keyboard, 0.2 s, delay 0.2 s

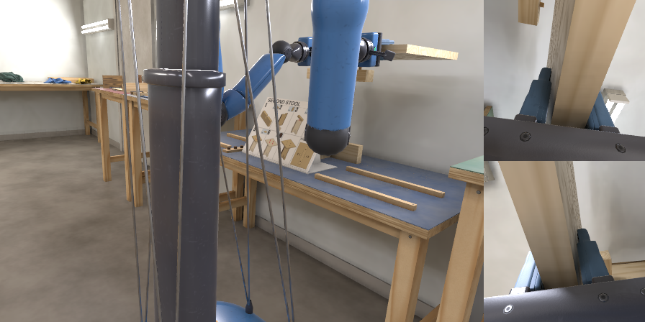R 451 -79 1129, 79 -7 61, 6 100 4, 31. L 304 -78 1316, 80 -8 59, -7 -100 -4, 32. Base. Camera 1089, 1 26 97, 100 -4 0

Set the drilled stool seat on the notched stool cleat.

R> r2 w42 x31 L> d1 r3 w42 x32
